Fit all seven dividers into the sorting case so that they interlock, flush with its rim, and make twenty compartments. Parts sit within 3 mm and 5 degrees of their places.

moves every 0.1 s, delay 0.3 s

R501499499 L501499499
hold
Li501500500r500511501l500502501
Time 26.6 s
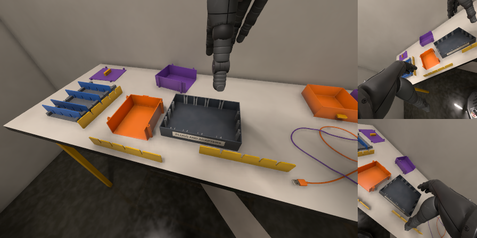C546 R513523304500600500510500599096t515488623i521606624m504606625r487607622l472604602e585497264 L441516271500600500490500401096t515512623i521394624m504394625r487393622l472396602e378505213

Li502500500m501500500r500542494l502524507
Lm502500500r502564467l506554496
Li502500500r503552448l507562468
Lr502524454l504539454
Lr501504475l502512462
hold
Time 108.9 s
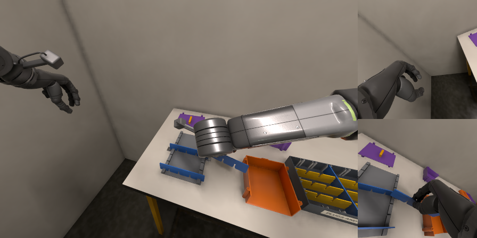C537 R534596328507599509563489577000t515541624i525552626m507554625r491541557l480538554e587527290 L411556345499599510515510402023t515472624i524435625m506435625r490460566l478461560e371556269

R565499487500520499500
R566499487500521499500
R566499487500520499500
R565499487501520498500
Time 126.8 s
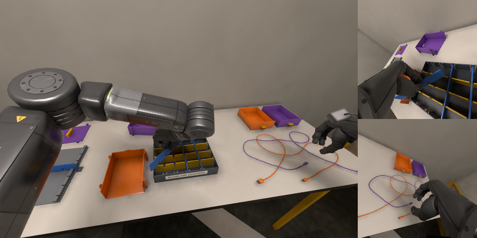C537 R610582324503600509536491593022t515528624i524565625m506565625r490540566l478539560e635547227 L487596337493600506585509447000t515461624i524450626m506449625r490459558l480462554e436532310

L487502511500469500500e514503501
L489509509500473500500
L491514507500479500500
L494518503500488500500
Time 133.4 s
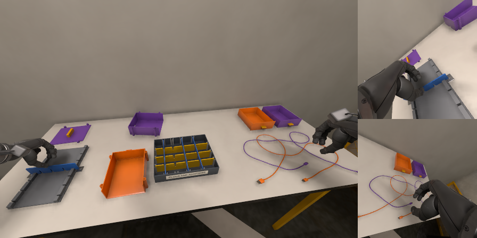C537 R610582324503600509536490593022t515528624i524565625m506565625r490540566l478539560e636547227 L374606329499600510514510401022t516472624i524434626m507435625r491460566l479461559e364575225

hold
hold
L501499501
L502499502
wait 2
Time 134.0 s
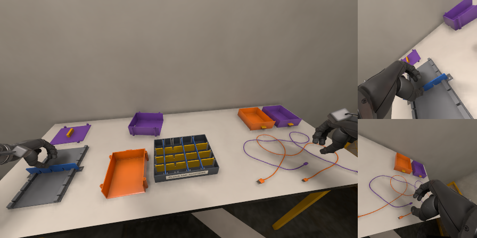C537 R610582324503600509536490593022t515528624i524565625m506565625r490540566l478539560e636547227 L375606329499600510514510401022t516472624i524434626m507435625r491460566l479461559e364575225

L500500500
hold
L500501500t499498500i500504499m499503500
L500506500t499496500i500507499m499505500e499493498
L500513500i500506500e498489496
L500517500t500496500i500504500m500505500
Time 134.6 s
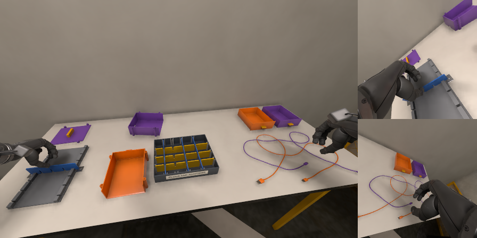C537 R610582324503600509536490593022t515528624i524565625m506565625r490540566l478539560e636547227 L375606330499600510514510401022t516472624i524434626m507435625r491460566l479461559e364575225

L500519500t500496500i500504500m500505500
L500513500i500505500m500505500e499493498
L500509499t500496500i500505500m500505500
L501503500t500496500i500505500m500505500
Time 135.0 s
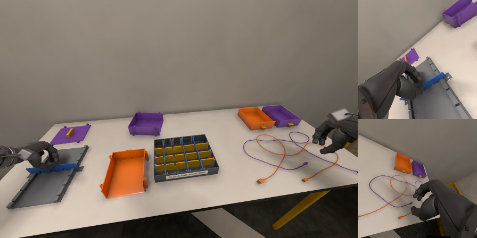C537 R610582324503600509536491593022t515528624i524565625m506565625r490540566l478539560e636547228 L375611330499600510514510401013t515468624i524441625m506440625r491460566l479461559e363572224

Lt500496500i500505500m500505500
Lt500496500
Lt501493498i499504498m500503498
L500500500t503478491i497510495m499509494r499500498l500500498
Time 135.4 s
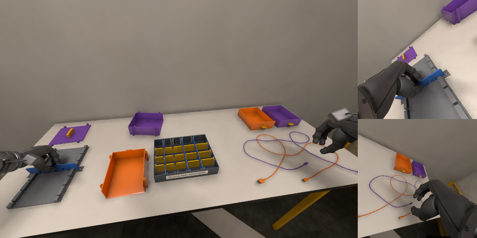C537 R610582324503600509536490593022t515528624i524565625m506565625r490540566l478539560e636547227 L375615330499600510514510401002t515463624i524447626m506447625r491460566l479461559e363570224

Lt505465481i495516491m499515490r500500497
Lt505464479i495518490m499517489l501500497
Lt505464479i494519490m499518489r500500497
Lt505464480i492518491r500500497l501499498
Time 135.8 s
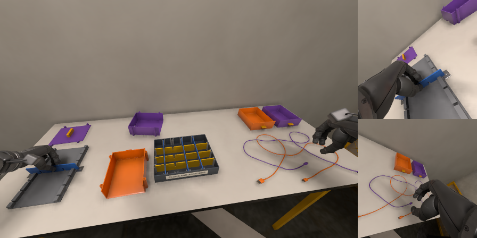C537 R610582324503600509536490593022t515528624i524565625m506565625r490540566l478539560e636547227 L375615330499600510514510401000t515461624i524448625m506448625r490460565l479461558e363570224

Ll501501498
Lt505465480
hold
hold
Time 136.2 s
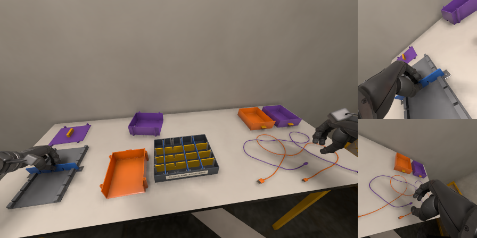C537 R610582324503600509536490593022t515528624i524565625m506565625r490540566l478539560e636547227 L375615329499600510514510401000t515460623i524448625m506448625r490460561l479460556e363570224

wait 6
L501493500
L501486500
L501473500
L504464501500499500500
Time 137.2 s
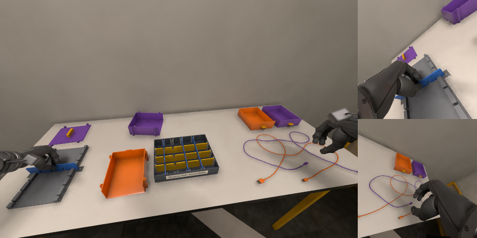C537 R610582324503600509536490593022t515528624i524565625m506565625r490540566l478539560e636547227 L375615329499600510514510401000t515460623i525448625m506448625r491460561l480462555e363570224

L518459503500493500500
L535463505499487500500
L551477508499481500500
L560490509500477500500
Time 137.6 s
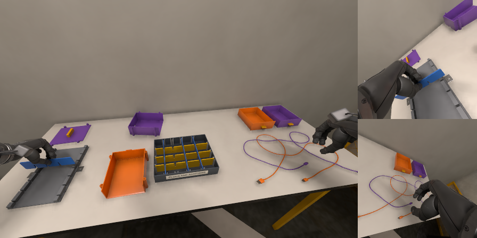C537 R610582324503600509536490593022t515528624i524565625m506565625r490540566l478539560e636547228 L377602330499599510517510402000t515460623i525449625m506448625r491460561l480462555e363568226

L564498510500475500500
Re499500500 L564500509500475500500e515458576
L564500509500475500500e528454584
L563499509500474500500e541456586
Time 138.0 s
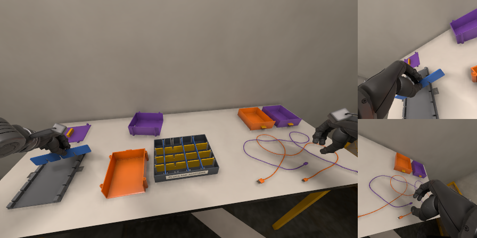C537 R610582324503600509536490593022t515528624i524565625m506565625r490540566l478539560e636547227 L399596333496600509544510411000t515460623i525449625m506448625r491460561l480462555e362558245

L564500509500474500500e553463584
L565499509500475500500e563469577
L564499509500476500500e572466565
L565499509500475499500e582459553
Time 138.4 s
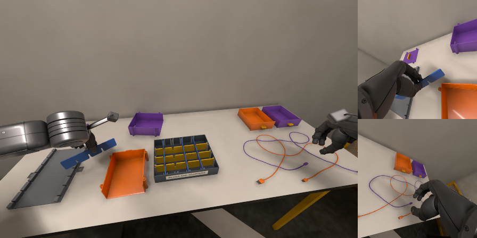C537 R610582324503600509536491593022t515528624i524565625m506565625r490540566l478539560e636548227 L420597336493599507569510428000t515460623i525449625m506448625r491460561l480462555e371545269

L563499508500475500500e587463541
L563498508500475500500e586473531
L563498508500476500500e585484523
L563499508501476500500e580496517
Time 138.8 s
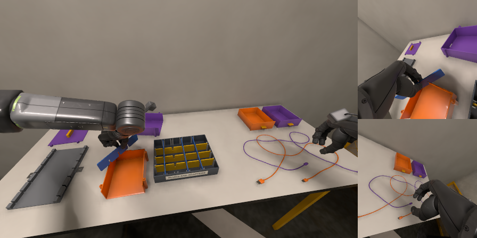C537 R610582324503600509536491593022t515528624i524565625m506565625r490540566l478539560e636548227 L446597340491599504589510455000t515460623i525449625m506448625r491460561l480462555e399531296

L563500508500475500500e576509513
L560501508500476499500
L551506507500480499500
L539513505501485499500e543532506
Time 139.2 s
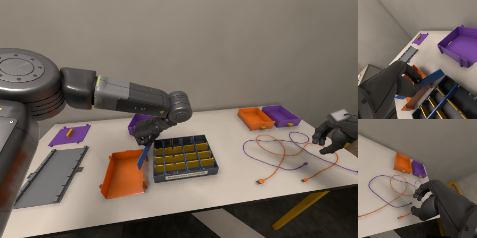C537 R610582324503600509536491593022t515528624i524565625m506565625r490540566l478539560e635548227 L470597343488599501599512488000t515460623i525449625m506448625r491460561l480462555e432523307

L522517502501491500500e526529505
L507517500
L499510500
L498504500500500499500
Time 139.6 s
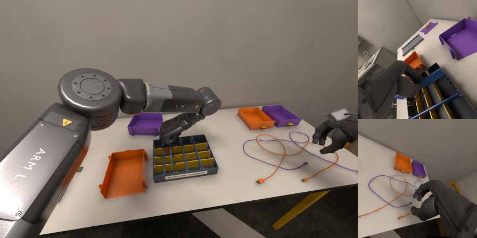C537 R610582324503600509536491593022t515528624i524565625m506565625r490540566l478539560e635548227 L490600346489599498598511513000t515460623i525449625m506448625r491460561l480462555e455532310

hold
hold
hold
hold
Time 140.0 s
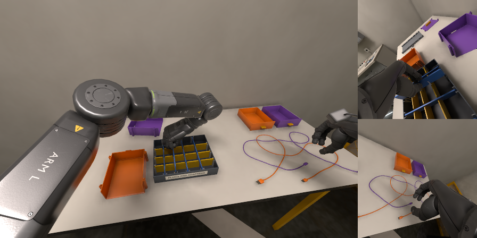C537 R610582324503600509536491593022t515528624i524565625m506565625r490540566l478539560e635548227 L490604346489599498598511515000t515460623i525449625m506448625r491460561l480462555e458538311

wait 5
L497499498
hold
L498498498
hold
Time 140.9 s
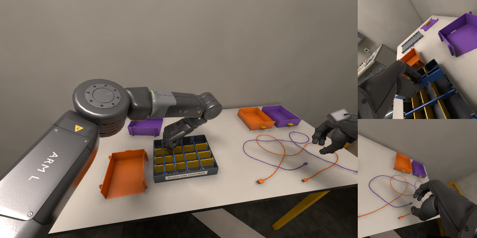C537 R610582324503600509536491593022t515528624i524565625m506565625r490540566l478539560e635548227 L490604346489599498598511515000t515460623i525449625m506448625r491460561l480462555e458538311

hold
hold
hold
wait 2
L499501499
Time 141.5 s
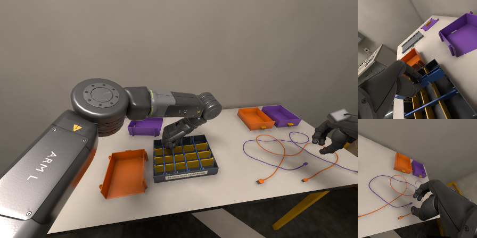C537 R610582324503600509536491593022t515528624i524565625m506565625r490540566l478539560e635548227 L490604346489599498598511515000t515460623i525449625m506448625r491460561l480462555e457538311

L499502499500499501500
L499504499
L499504499
L499506499
L499506499e499509502
L499505499
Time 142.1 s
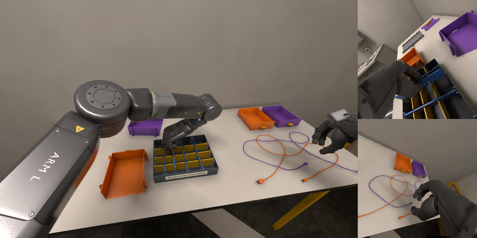C537 R610582324503600509536491593022t515528624i524565625m506565625r490540566l478539560e635548227 L490606346488599498598512516000t515460623i525449625m506448625r491460561l480462555e458539311

hold
hold
L498499499
hold
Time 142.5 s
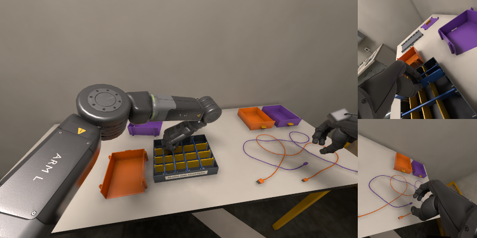C537 R610582324503600509536491593022t515528624i524565625m506565625r490540566l478539560e635548227 L490607346488599498598512516000t515460623i525449625m506448625r491460561l480462555e458541311

hold
hold
L499505500
L499511499
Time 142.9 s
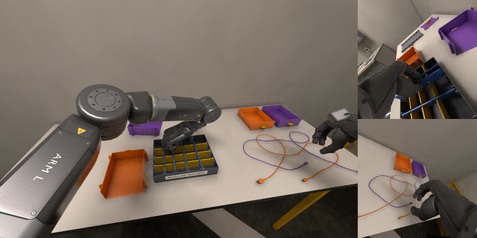C537 R610582324503600509536491593022t515528624i524565625m506565625r490540566l478539560e635548227 L490608346488599498598512516000t515460623i525449625m506448625r491460561l480462555e458541312

L499515499
L499516499
L498516499e500515502
L498514498e500513502
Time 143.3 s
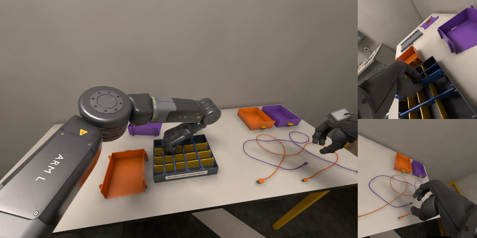C537 R610582324503600509536491593022t515528624i524565625m506565625r490540566l478539560e635548227 L490610346488599498598512516000t515460623i525449625m506448625r491460561l480462555e458542312

L498510498
hold
hold
hold
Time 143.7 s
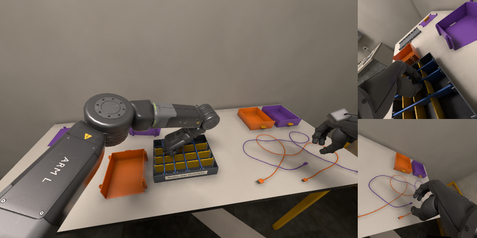C537 R610582324503600509536491593022t515528624i524565625m506565625r490540566l478539560e635548227 L490615346488599498598512516000t515460623i525449625m506448625r491460561l480462555e458547313

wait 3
L498503499t502481492i497509496m499509495l500501500
L498502499t500499500i500501500m500501500l500500501
L498501499t500501500i500499500m500499500l500499500
L498497499t500501500i500498500m500498500l500499500
L499487499t500501499i500498499m500498499
L499472498500500499500t500501499i500497500m500497500e501477496
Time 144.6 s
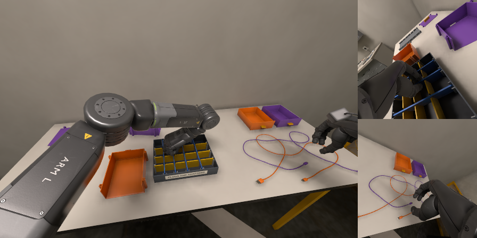C537 R610582324503600509536491593022t515528624i524565625m506565625r490540566l478539560e635548228 L490615346488599498598512516000t515462624i525448625m507448625r491460561l479462555e458546313

L498456497501500498500t500507499i500490500m500491500r500500502l500500502e497464493
L495446496501500497500t500513501i500486501m500486501l500500503e495454490
L488444491500500496500t500510501i499488500e483454488
L481446487500500495500r500500502l500500503e476453486
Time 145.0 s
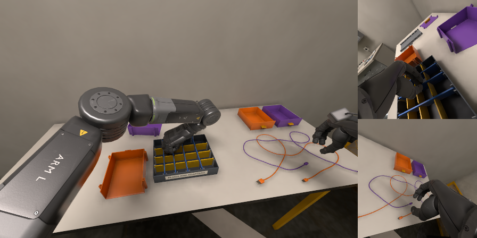C537 R610582324503600509536491593022t515528624i524565625m506565625r490540566l478539560e635548227 L490608346489599498598511516003t515464623i525445625m507445624r491460561l479461555e458543312

L477456483501500495500e470459485
L477464482501500495500r500500502e469466485
L481476484500500496500r500500502
L486483489500500497500
